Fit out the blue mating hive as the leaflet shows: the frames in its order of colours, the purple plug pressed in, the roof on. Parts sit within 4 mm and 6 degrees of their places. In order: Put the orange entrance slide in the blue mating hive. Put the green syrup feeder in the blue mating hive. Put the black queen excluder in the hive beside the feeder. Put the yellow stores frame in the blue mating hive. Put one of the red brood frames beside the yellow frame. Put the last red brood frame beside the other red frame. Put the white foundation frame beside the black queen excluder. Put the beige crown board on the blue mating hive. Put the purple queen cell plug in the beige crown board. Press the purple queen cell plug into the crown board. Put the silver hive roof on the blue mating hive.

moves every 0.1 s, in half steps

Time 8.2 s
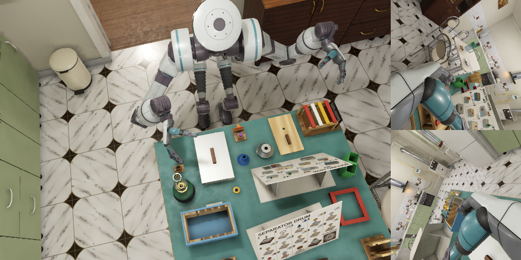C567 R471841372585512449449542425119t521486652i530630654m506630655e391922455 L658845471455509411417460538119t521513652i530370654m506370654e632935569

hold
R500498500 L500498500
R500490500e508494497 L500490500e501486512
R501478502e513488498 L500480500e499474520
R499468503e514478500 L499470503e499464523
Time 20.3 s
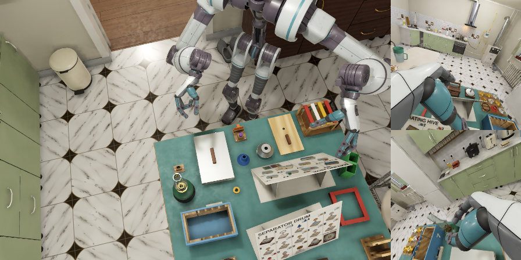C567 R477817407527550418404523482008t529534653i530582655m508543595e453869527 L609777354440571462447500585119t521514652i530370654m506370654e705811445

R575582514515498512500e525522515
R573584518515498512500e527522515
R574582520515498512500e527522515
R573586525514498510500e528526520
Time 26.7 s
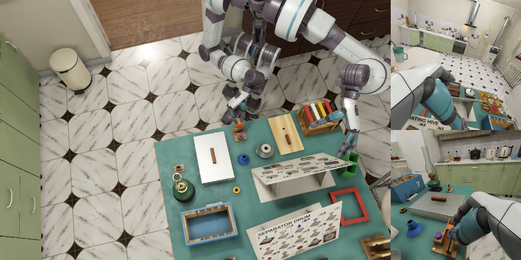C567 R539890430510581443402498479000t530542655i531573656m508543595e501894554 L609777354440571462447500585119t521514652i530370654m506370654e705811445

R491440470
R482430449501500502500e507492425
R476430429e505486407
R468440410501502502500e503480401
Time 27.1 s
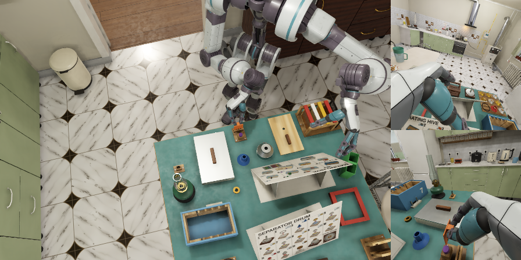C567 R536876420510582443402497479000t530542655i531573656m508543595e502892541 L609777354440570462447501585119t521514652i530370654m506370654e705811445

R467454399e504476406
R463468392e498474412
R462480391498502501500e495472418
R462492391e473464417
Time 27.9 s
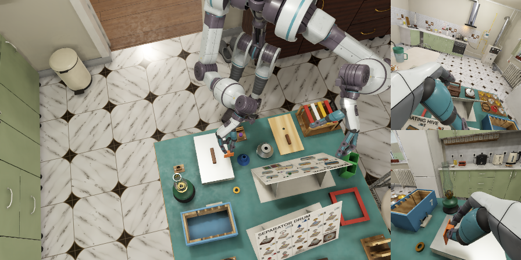C567 R521869376508582444402497481000t530542655i531573656m508543595e493877505 L609777354440571462447501585119t521514652i530370654m506370654e705811445

R460520392e452438426
R460524392e456434431
R463528392e460428430
R461532393e455416427
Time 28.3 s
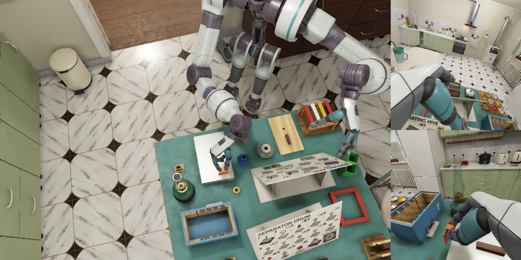C567 R513874354508582444402497482000t530542655i531573656m508543595e484863489 L609777354440571462447501585119t521514652i530370654m506370654e705811445

R462538395499502498500e460408423
R462540398e469402422
R465542403e485404425
R468542418500500500500e499416438
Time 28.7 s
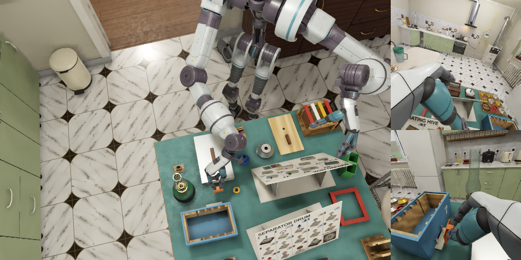C567 R506882333507582443402496483000t530542655i531573656m508543595e478844474 L609777354440571462447501585119t521514652i530370654m506370654e705811445

R474538433e510428447
R480530453e512446461
R484520470e508460473
R491514487e503478486
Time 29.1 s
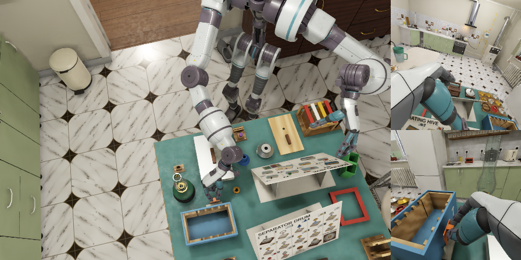C567 R502887322507582443402496483000t530542655i531573656m508543595e481832465 L609777354440571462447500585119t521514652i530370654m506370654e705811445

hold
hold
hold
hold
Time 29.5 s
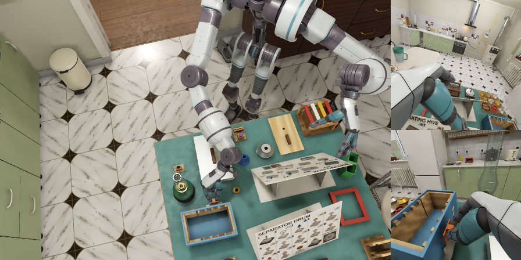C567 R501888322507582443402496482000t530542655i531573656m508543595e480831464 L609777354440571462447500585119t521514652i530370654m506370654e705811445

R509506492498502508500e518486488
R514510485496502519500e538476474
R516514482497502521500e548480475
R508518487498502516500e542494484
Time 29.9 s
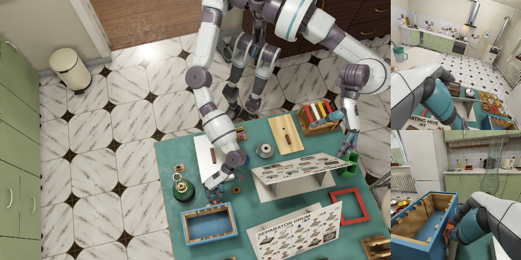C567 R503890319497581442402485484000t530542655i531573656m508543595e486827461 L609777354440571462447500585119t521514652i530370654m506370654e705811445

R505520494498502508500
R502514499
R501508502
hold
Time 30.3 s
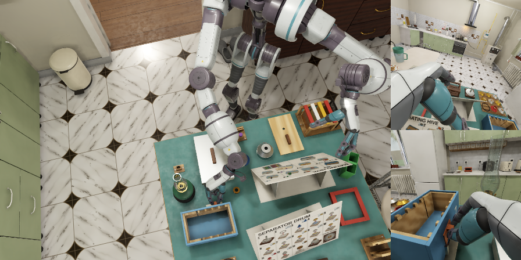C567 R503893319495581441403483485000t530542655i531573656m508543595e491828460 L609777354440571462447501585119t521514652i530370654m506370654e705811445

R503502501
R503502501
R502504499501500497500
R497502499502500492500
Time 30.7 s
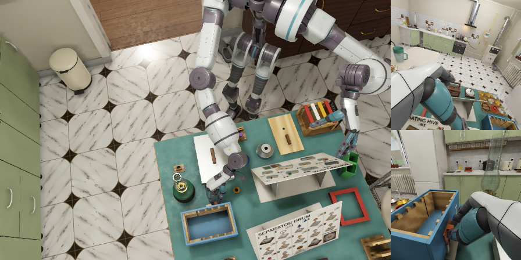C567 R504893319495581441403483485000t530543655i531573656m508543595e491828460 L609777354440571462447500585119t521514652i530370654m506370654e705811445

R494500499502500489500
R494502499502500489500
R496506501502500492500
R496510501501500494500
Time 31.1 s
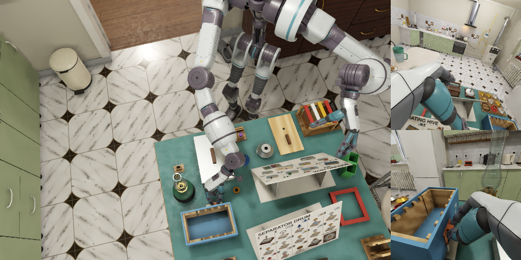C567 R503894319501582442402491484000t530543655i531573656m508543595e489829460 L609777354440571462447500585119t521514652i530370654m506370654e705811445

R494512499501498494500
R496512498501498494500
R497508499501500494500
R500504500
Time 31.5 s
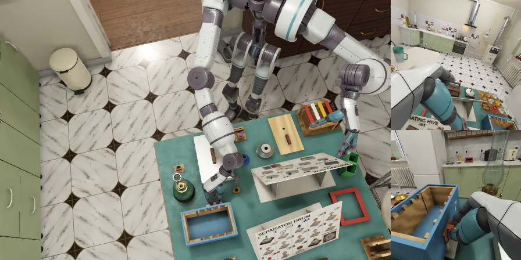C567 R502896319505582443401494484000t530543655i531573656m508543595e489829461 L609777354440571462447500585119t521514652i530370654m506370654e705811445

hold
hold
hold
R500508500501500502500
R500516500504500502500
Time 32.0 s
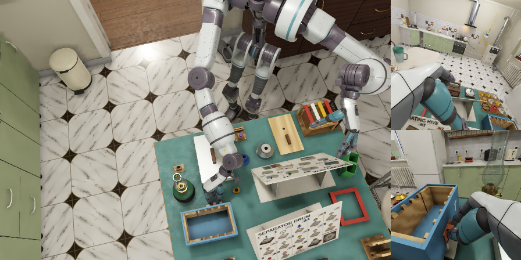C567 R502897319505582443401494484000t530543655i531573656m508543595e489829461 L609777354440571462447500585119t521514652i530370654m506370654e705811445

R500520500506500501500
R499518498504500499500
R498512501504500499500
hold
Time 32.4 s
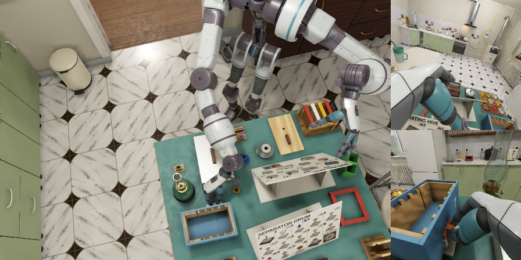C567 R502901319504584446402495484000t530543655i531573656m508543595e493830460 L609777354440571462447500585119t521514652i530370654m506370654e705811445

R500500500500500500500
hold
hold
Rt504487499i500503500
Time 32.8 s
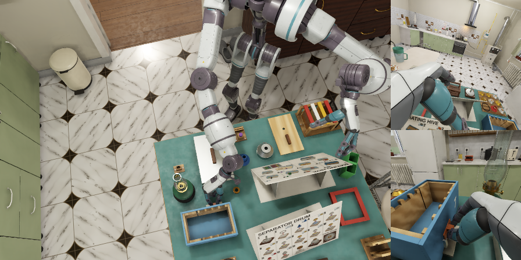C567 R502901319505584446401495484000t530542655i531573656m508543595e493830460 L609777354440571462447500585119t521514652i530370654m506370654e705811445

Rt507488498i500504500
Rt509487498i500506501
Rt501494500
Rt495502501i500501499
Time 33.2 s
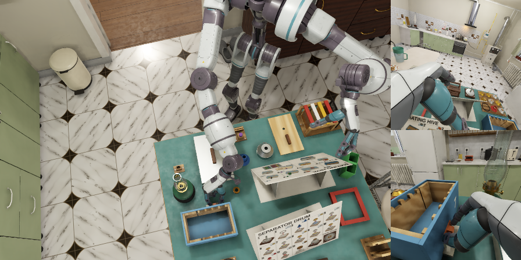C567 R502901319505584446401495484011t536529653i531579657m508543595e493830460 L609777354440571462447500585119t521514652i530370654m506370654e705811445

Rt493506501i499501499
Rt495507500i499501499
Ri499501499
hold
hold
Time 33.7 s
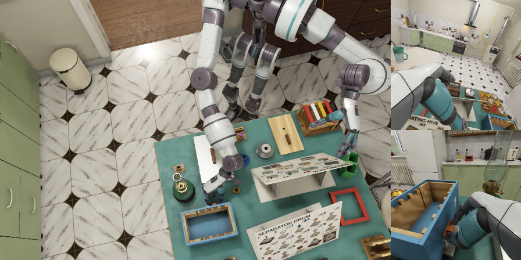C567 R502901319505584446401495484004t530536653i530579655m508543595e493830460 L609777354440571462447500585119t521514652i530370654m506370654e705811445

Lt508493501i500499500m500517501
Lt506483503i501513503m500519501
Lt504467505i501519505m498516502
Lt502466502i501519504m499519498
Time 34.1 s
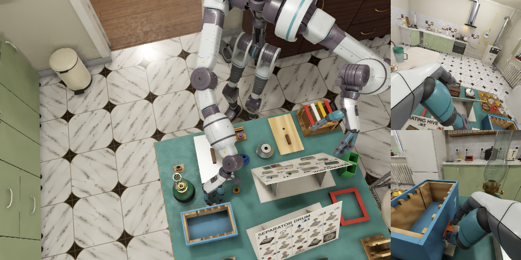C567 R502901319505584446401495484004t530536653i530579655m508543595e493830460 L609777354440571462447500585090t527496655i531385658m505388656e705811445

Lt502472500i500513502m500518498
Lt502484498i500510501m502518497
Lt501490497i500508500m501517495
Lt500494498i500504500m501517494
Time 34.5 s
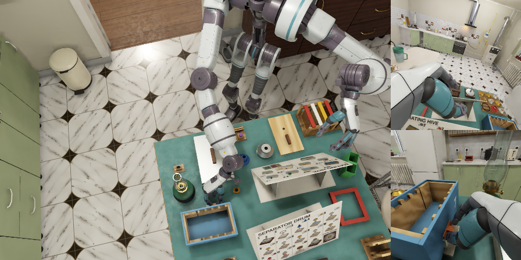C567 R502901319505584446401495484004t530536653i530579655m508543595e493830460 L609777354440571462447500585042t529468655i531400659m506410652e705811445

Lt500497499i500505500m500517494
Li499506499m501516492
Lm501515491
Li500504499m501514491
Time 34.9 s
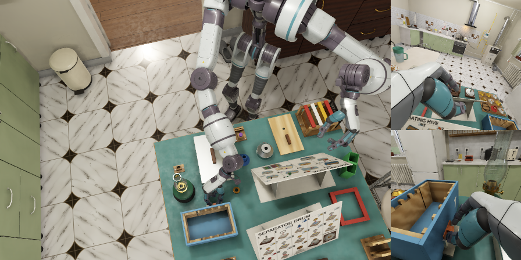C567 R502901319505584446401495484004t530536653i530579655m508543595e493830460 L609777354440571462447500585026t529465654i530406659m507430644e705811445

Li500506499m500513490
R499494506 L504504499i500507498m500512489
R499486513 L513514501500502500500i500506499m500512489
R497472524e450498512 L526526502502506499500i500505498m500511488
